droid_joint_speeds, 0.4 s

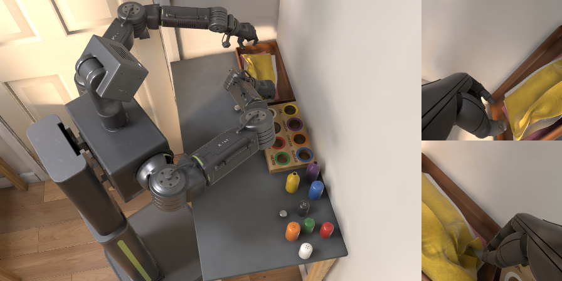R joints 84 1 -111 72 40 -75 110, 613 40 41, 19 -2 -98, 92 -34 18, 0, tips 12 33 105, 14 41 105, 5 37 59, -8 34 53, -17 33 48. L joints 84 45 -93 80 66 -42 20, 671 227 118, 15 9 -98, -91 41 -10, 17, tips 12 -19 105, 13 -61 106, 5 -36 62, -8 -34 55, -18 -33 50. Torso joints 693. Base. Camera -55 -671 1311, 26 46 -85, 81 -58 -6

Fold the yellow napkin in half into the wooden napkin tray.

[-0.06, -0.04, -0.03, -0.06, -0.08, 0.00, 0.04, 1.00, 0.002, 0.006, -0.002, 0.004, -0.007, -0.003, 0.000, 0.000, 0.002, -0.001, 0.002, -0.001, 0.000, 0.002, -0.001, 0.00, 0.00, 0.00, 0.00, 0.00, 0.00, 0.00, 0.78, 0.000, 0.000, 0.000, 0.000, 0.000, 0.000, 0.000, 0.000, 0.000, 0.000, 0.000, 0.000, 0.000, 0.000, 0.000, 0.000, 0.000, 0.000, 0.000]
